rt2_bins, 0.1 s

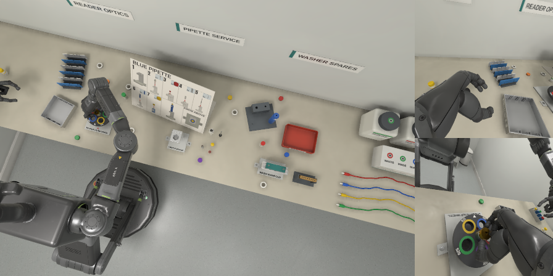R 487 56 67, 0 0 -100, -75 67 0, 20, tips 17 22 106, 17 71 108, 7 43 74, -10 40 66, -22 39 59. L 458 441 143, 14 -66 -74, -98 -20 0, 46, tips 15 -16 124, 23 -77 125, 6 -77 125, -10 -40 66, -21 -39 59. Base. Camera 274 -586 1357, 18 4 -98, 26 -97 0

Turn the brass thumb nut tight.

0 129 129 127 129 127 126 214 128 132 128 128 124 128 128 128 128 128 128 128 128 128 128 128 128 128 128 128 128 134 128 128 128 128 128 128 128 128 128 128 128 128 128 128 128 128 128 128
